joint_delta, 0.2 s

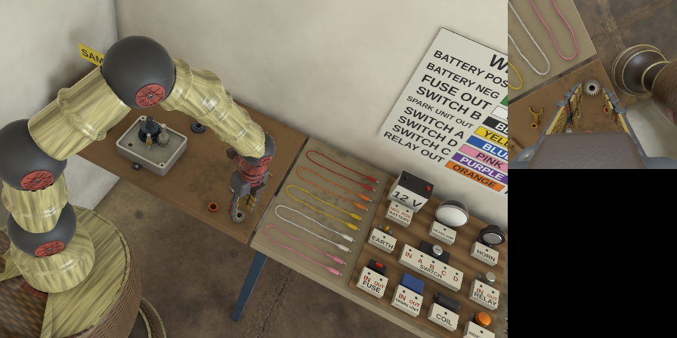R joints 33 6 38 100 0 35 77, 438 -262 61, -1 0 -100, -94 35 1, 43. Torso joints 172. Base. Camera -192 -467 1169, 56 18 -81, 50 -85 16

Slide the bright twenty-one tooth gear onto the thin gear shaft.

R500501501500500498499500 B500500500
